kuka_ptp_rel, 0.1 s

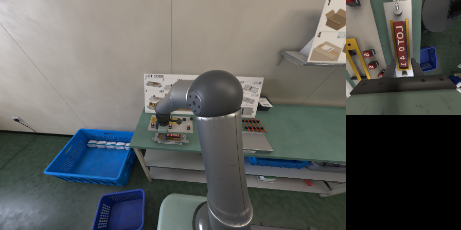R joints -29 25 4 113 -3 43 -56, 431 247 55, 0 0 -100, -100 -1 0, 42. Torso joints 458. Camera 14 158 652, 71 7 -70, 9 -100 0

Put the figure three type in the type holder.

PTP_REL {A1 0.18, A2 -0.49, A3 0.29, A4 -0.92, A5 -0.05, A6 1.45, A7 -0.65}
